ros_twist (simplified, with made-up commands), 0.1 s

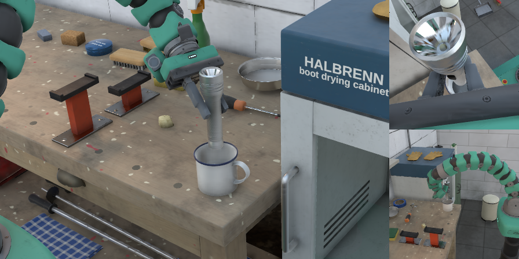R 548 -109 178, -27 -74 -62, -94 34 0, 29. Camera -278 -814 769, 64 58 -50, 64 -76 -8

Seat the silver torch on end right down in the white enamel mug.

twist: {linear: {x: 0.001, y: 0.001, z: -0.172}, angular: {x: 0.00, y: 0.00, z: 0.00}}
gripper: {position: 0.000}
